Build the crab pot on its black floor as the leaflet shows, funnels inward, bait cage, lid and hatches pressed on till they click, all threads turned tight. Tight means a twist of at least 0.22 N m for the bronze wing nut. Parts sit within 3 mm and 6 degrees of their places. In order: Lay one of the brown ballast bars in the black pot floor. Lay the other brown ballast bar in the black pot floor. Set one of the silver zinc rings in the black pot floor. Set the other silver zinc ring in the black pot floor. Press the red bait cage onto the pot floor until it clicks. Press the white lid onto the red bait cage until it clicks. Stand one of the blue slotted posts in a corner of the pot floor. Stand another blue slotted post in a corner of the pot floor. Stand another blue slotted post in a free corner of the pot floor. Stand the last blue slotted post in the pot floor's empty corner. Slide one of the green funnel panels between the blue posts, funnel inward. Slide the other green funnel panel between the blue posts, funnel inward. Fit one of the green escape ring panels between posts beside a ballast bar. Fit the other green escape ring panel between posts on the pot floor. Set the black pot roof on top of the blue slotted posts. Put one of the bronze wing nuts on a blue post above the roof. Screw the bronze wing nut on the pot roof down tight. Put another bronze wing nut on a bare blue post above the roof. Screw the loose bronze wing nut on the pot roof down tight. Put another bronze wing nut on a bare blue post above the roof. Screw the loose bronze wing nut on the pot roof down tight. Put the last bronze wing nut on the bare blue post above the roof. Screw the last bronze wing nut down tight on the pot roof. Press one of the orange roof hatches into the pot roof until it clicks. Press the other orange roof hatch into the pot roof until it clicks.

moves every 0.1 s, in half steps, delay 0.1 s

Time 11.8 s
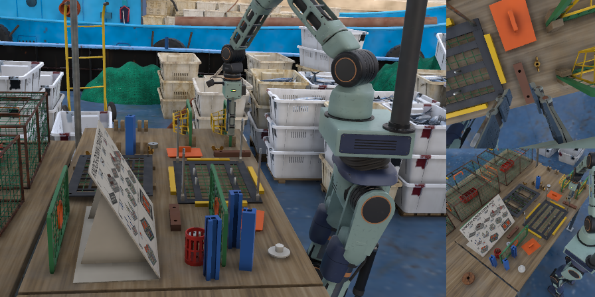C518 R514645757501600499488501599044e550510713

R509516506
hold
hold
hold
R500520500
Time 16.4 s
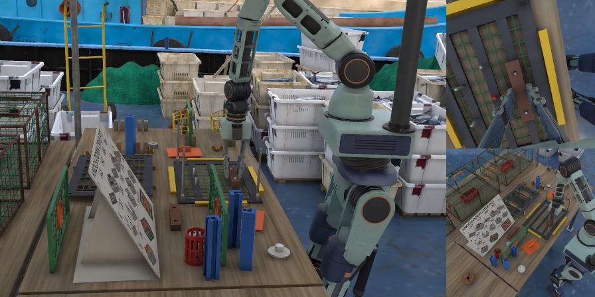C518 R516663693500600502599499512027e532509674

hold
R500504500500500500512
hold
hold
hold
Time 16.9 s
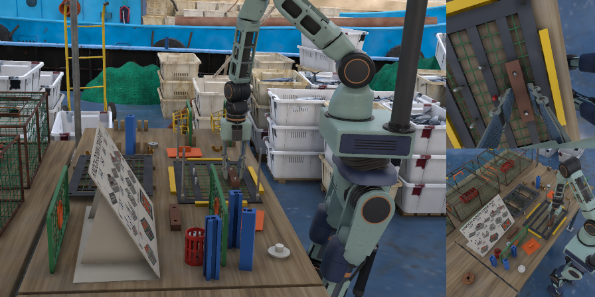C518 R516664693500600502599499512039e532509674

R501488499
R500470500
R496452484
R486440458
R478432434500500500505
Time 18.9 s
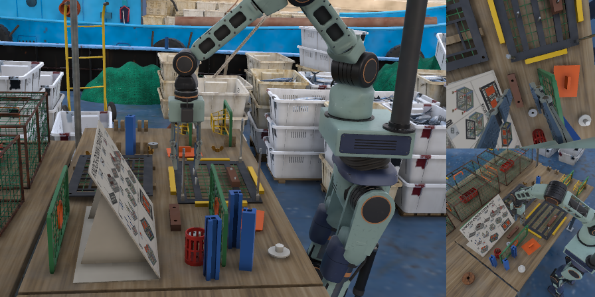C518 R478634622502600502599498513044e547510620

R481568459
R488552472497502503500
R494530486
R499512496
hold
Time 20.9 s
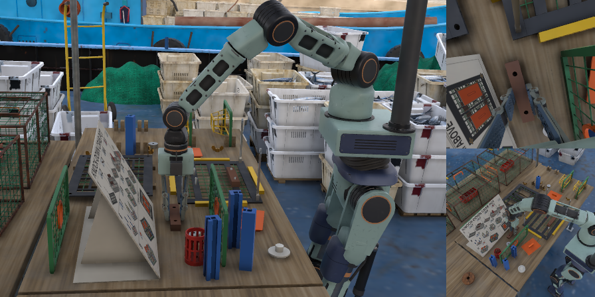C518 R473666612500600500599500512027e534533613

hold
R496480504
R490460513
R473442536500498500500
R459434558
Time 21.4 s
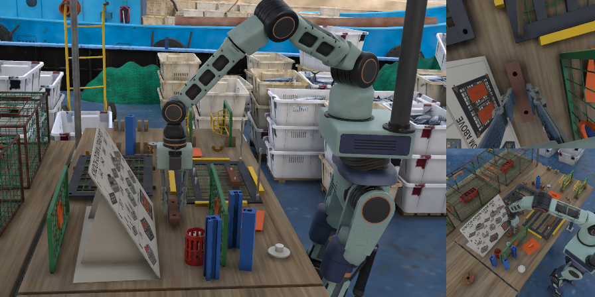C518 R472661614500600500599500512027e535530614

R448434581500498500500
R450440594500498500500
R458450605e479486550
R470460611
R491476615
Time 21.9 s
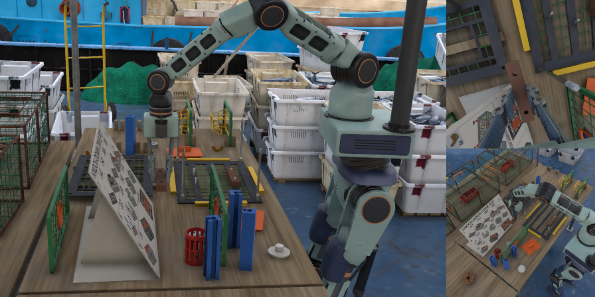C518 R459645641501600500599499514027e529524630

R512490619
R536504611501502501500
R553514606
R566520598500504500500
R570522591
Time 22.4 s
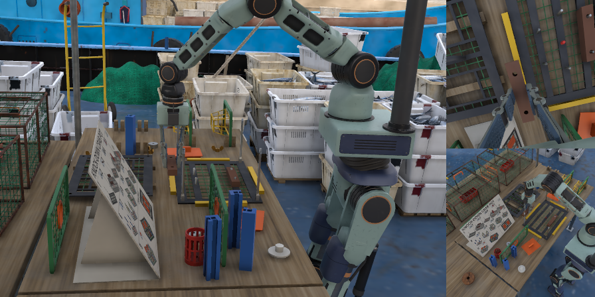C518 R468647668500600500599500513027e528518642

R567524586
R557522573
R543518553
R527512538
R513504518
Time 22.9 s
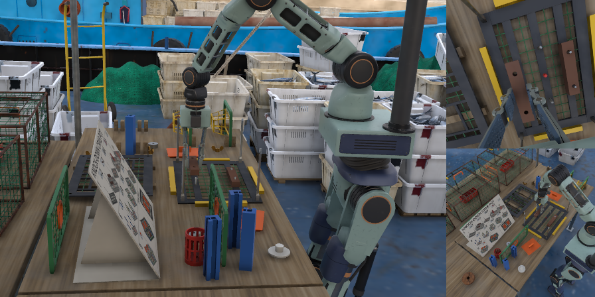C518 R483654688500600500599500512027e528514657

hold
hold
hold
R500504500
R500512503
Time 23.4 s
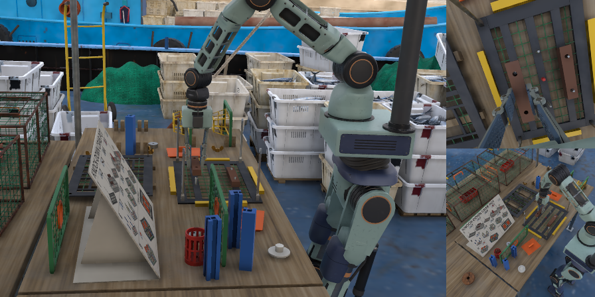C518 R484654689500600500599500512027e527514657

R500516503
R499514501
R500512500
R501512499
R500518500
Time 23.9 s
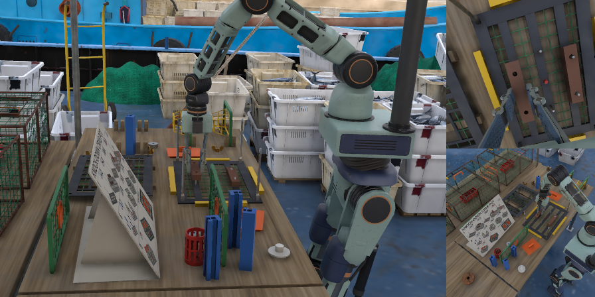C518 R484659689500600500599500512027e525517658

R500522500
R500518500
R500514500
R500506500
R500500500
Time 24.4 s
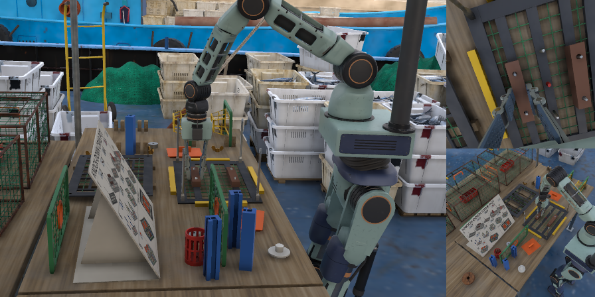C518 R484664689500600500599500512027e523521659

hold
hold
R500502500500500500512
hold
hold
hold
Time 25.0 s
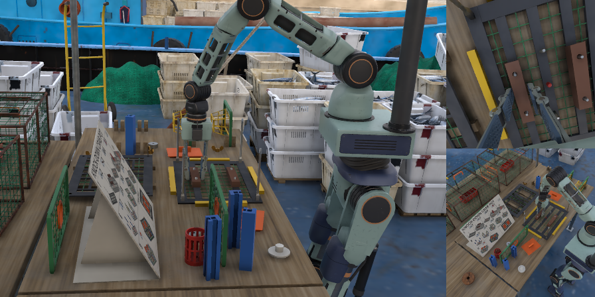C518 R484665689500600500599500512039e523522659

R501490499
R501472499
R502458518503496503500
R503456551507492507500
R506460582510488510513
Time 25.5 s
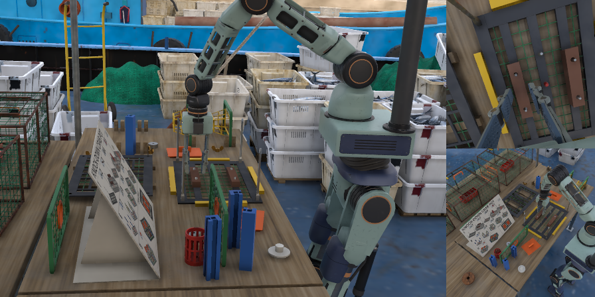C518 R484658692499600502599501514039e525518659

R508466600511484511500
R507474610514482511500
R505480615516482510500
R501484613513482507500
R495488616513480504500
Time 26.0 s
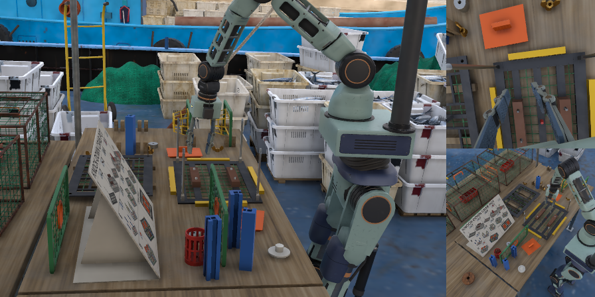C518 R486651720488599512595508529052e531511673

R485494612511480500500
R471498609511480497500e481538540
R453500599511480494500e472550531
R436500591511480494500e468560530
R420500581510482496500
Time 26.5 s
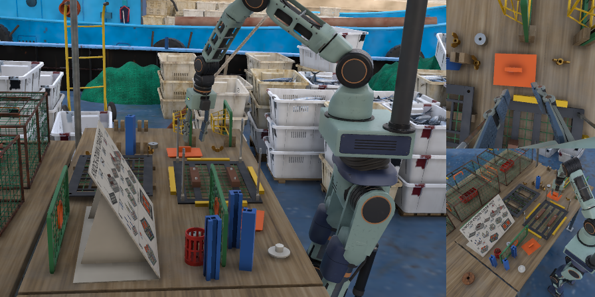C518 R476649751488597520587501549052e526521689

R410500571510484499500
R404500563511486503500
R402498560513490507500
R404498555513492513500
R413500546511496514500
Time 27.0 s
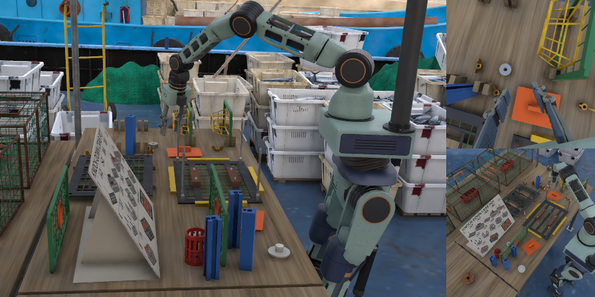C518 R453649768484595526581497559052e520538695

R431502539510498513500
R448502527509498511500
R470502516506500508500
R486500506
hold
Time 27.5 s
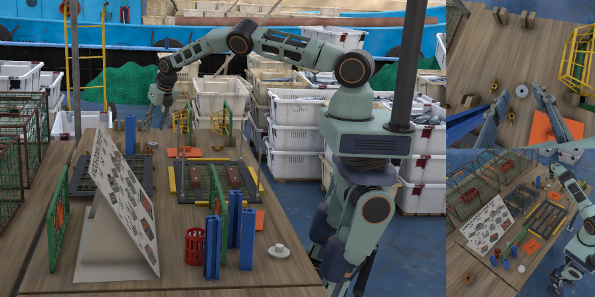C518 R440650776477592532580499560052e518553700

hold
hold
R500518500
R500540500
R500556500
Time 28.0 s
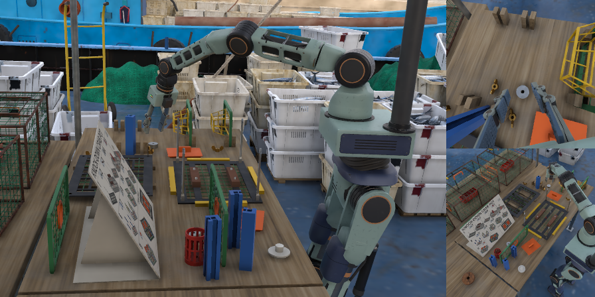C518 R439652776476591532580500560052e518554701

R500558500
R500550500
R500536500500500500460
R500518500500500500460
R501508501500500500460
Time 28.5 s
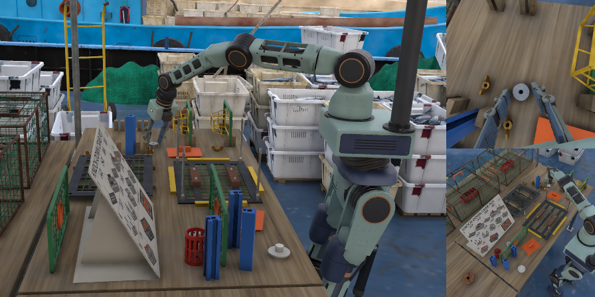C518 R439665775476592532580500560047e518564702

R500500500500500500460
R500500500
hold
hold
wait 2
R503482500
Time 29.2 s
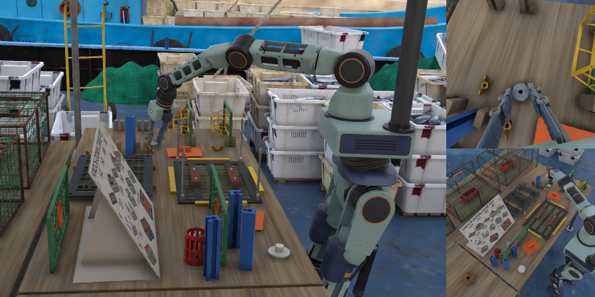C518 R439665776476592532580500560035e518565702

R511462497500502500500
R532442493499506499500
R558434484496510496500
R576434471494516494500
R587440460494518494500
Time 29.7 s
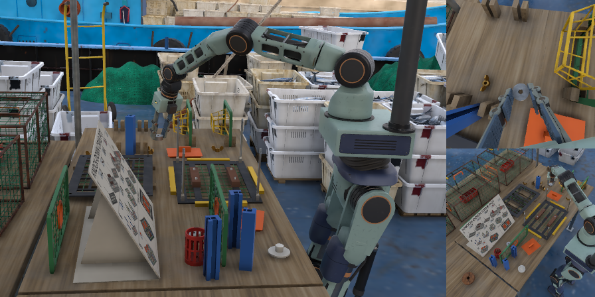C518 R446655774478592532582500557035e518549699

R591454447497520494500
R594468438497520494500
R588484427499520496500e515434425
R583494419500520497500
R576504412503520497500
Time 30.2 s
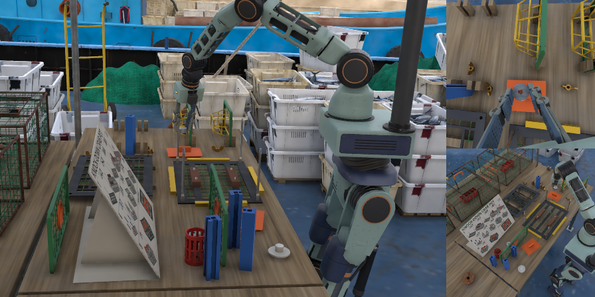C518 R470644759486593533591499542035e523523683

R567510406504518499500
R559514401504516499500
R553514398503516500500
R547516395503516500500
R543518396503516500500
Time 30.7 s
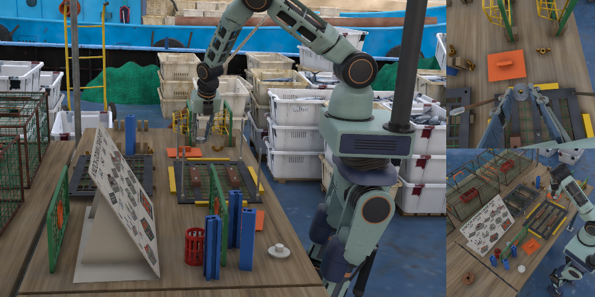C518 R487646733491592538596498527035e527515659

R537522405503516500500
R532526419501514501500
R525524443500512500500
R515518465499508501500
R507510482
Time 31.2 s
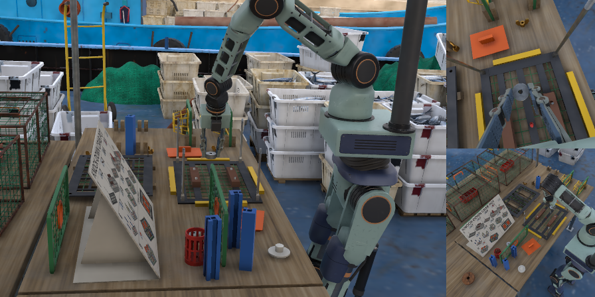C518 R497652709496591541599499513035e530519636

R503504494
hold
hold
R500510500
R500522503
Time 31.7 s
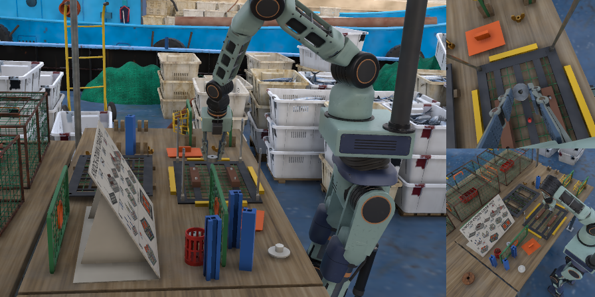C518 R498653708495591540599500512035e530519636

R500524503
R499520501
R500520497
R500522500
R500524500
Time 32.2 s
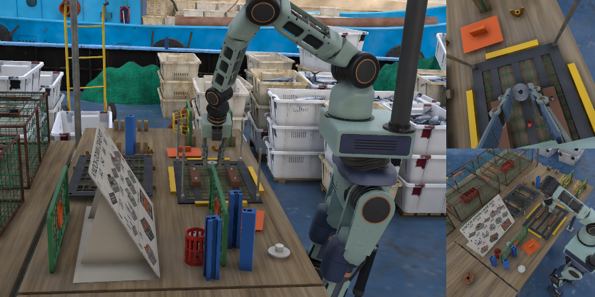C518 R498660708495591540599500512034e526523638

R501524499
R500514500
hold
hold
R500504500497500500514
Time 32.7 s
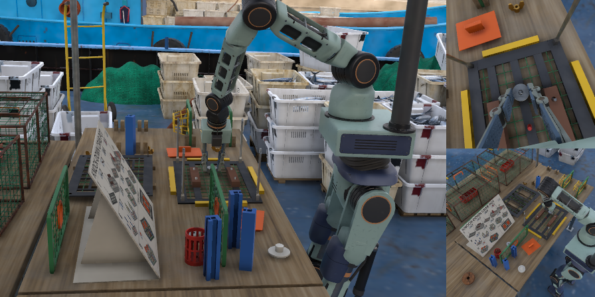C518 R498663708495591541599500512034e525526638

hold
hold
R499500499500500500500
hold
hold
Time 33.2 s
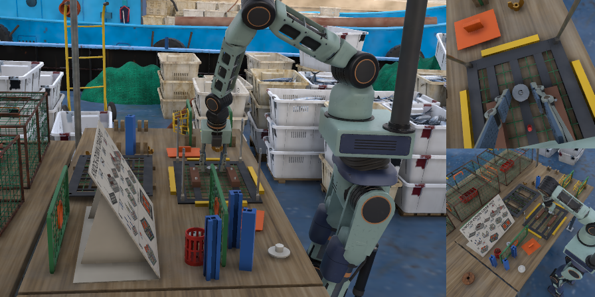C518 R498664708496592540599500512048e524525639

R500490500
R501472499500498500500
R501458479499488496500
R505454446496472487500
R502454415493458482503
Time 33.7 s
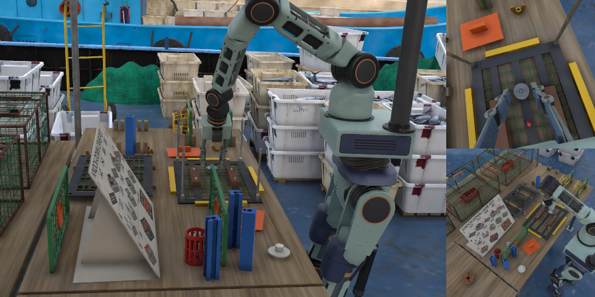C518 R498658707495592539599499516049e528521637

R499460398490450479500
R493466390490448479500
R489472388490448479500
R485478387490446482500
R483482386489446483500
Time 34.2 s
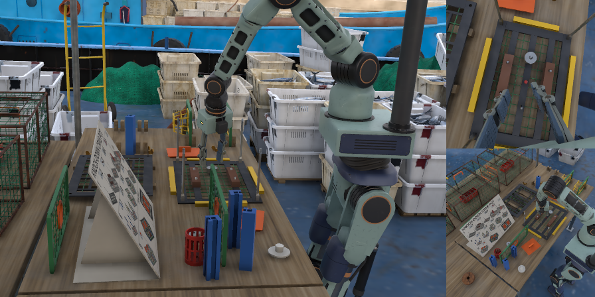C518 R497648680497596529580485558052e541510629

R481486386490448485500e523488486
R478488386489450486500e515494487
R476492384489452489500
R476496387487452490500
R478500386489454492500
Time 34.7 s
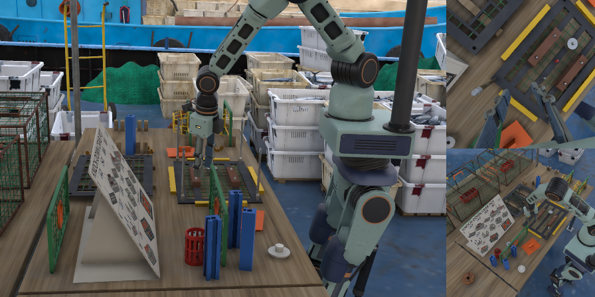C518 R491644648498598519541484590052e546507625

R478504386487456493500
R481508386489460494500
R483512386489466494500
R491514384489472497500
R499516384489476497500
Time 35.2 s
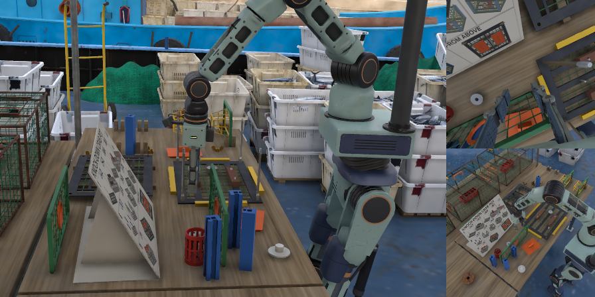C518 R485646617500600509502491600052e544511622

R505516390490484499500
R509516402492490500500
R512514422
R511508446497498500500
R507506470
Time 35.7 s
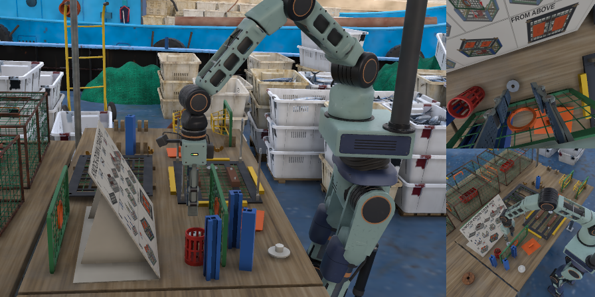C518 R487650589500600502488498599052e544519613

R503502489
hold
hold
R499500501
hold
